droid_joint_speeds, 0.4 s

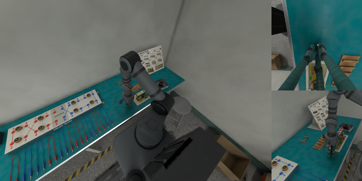R joints 67 -81 48 130 1 3 55, 396 -75 19, 0 0 -100, 68 74 0, 16. Torso joints 802. Camera 1 125 828, 50 -35 -79, -58 -82 0

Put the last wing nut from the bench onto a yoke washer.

[0.08, 0.00, -0.48, 0.02, -0.17, 0.52, -0.97, 1.00, -0.001]
